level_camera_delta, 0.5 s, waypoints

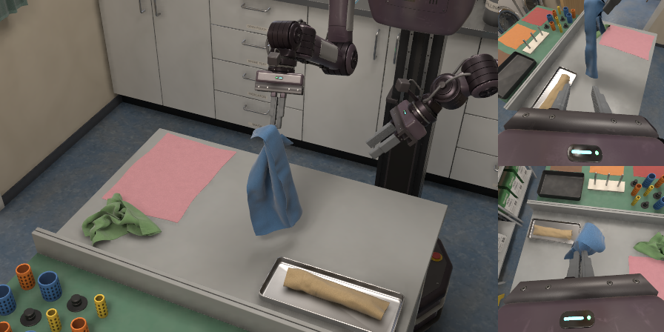R 53 874 1268, -11 83 -55, -98 0 20, 3. L 278 899 1203, -73 68 -7, 2 12 99, 41. Base. Camera 2069, -1 62 78, 100 1 0

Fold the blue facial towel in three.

R554478497498487501502 L478478538511500534495 B500500500
